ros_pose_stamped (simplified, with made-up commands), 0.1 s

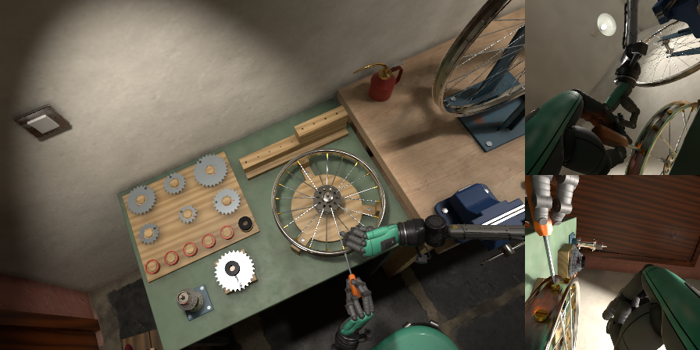R 554 -24 148, 83 37 -42, -25 92 31, 0, tips 21 44 80, 17 48 125, 6 44 75, -10 40 66, -23 39 60. L 444 22 55, 91 -34 24, 39 49 -78, 11, tips 15 -32 124, 24 -58 125, 6 -57 125, -10 -43 56, -22 -42 50. Base. Camera 387 207 1181, 39 -13 -91, -54 -83 -11
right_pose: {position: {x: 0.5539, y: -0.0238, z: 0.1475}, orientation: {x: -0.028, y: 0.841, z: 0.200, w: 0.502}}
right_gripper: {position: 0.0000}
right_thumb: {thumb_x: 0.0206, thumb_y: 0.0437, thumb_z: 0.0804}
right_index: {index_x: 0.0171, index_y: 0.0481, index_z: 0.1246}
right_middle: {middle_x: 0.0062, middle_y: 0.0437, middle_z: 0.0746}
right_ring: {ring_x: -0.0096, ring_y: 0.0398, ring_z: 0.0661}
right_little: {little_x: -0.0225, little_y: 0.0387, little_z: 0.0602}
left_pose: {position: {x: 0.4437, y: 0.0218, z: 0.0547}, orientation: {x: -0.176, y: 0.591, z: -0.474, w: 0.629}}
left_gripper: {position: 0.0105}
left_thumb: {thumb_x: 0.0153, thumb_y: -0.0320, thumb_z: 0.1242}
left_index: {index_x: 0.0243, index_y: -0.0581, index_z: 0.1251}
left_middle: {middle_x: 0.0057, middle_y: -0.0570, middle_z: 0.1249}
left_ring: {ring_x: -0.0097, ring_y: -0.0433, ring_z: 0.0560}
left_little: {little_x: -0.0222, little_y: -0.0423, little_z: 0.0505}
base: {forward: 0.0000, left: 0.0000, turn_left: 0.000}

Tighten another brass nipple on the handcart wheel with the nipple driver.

right_pose: {position: {x: 0.5539, y: -0.0237, z: 0.1475}, orientation: {x: -0.028, y: 0.841, z: 0.200, w: 0.502}}
right_thumb: {thumb_x: 0.0206, thumb_y: 0.0437, thumb_z: 0.0799}
right_index: {index_x: 0.0173, index_y: 0.0481, index_z: 0.1243}
right_middle: {middle_x: 0.0062, middle_y: 0.0437, middle_z: 0.0745}
right_ring: {ring_x: -0.0097, ring_y: 0.0400, ring_z: 0.0667}
right_little: {little_x: -0.0225, little_y: 0.0387, little_z: 0.0601}
left_pose: {position: {x: 0.4438, y: 0.0219, z: 0.0555}, orientation: {x: -0.176, y: 0.590, z: -0.475, w: 0.629}}
left_gripper: {position: 0.0000}
left_thumb: {thumb_x: 0.0189, thumb_y: -0.0529, thumb_z: 0.1172}
left_index: {index_x: 0.0212, index_y: -0.0444, index_z: 0.1194}
left_middle: {middle_x: 0.0056, middle_y: -0.0501, middle_z: 0.1217}
left_ring: {ring_x: -0.0098, ring_y: -0.0434, ring_z: 0.0560}
left_little: {little_x: -0.0219, little_y: -0.0424, little_z: 0.0504}
base: {forward: -0.0001, left: 0.0000, turn_left: 0.000}
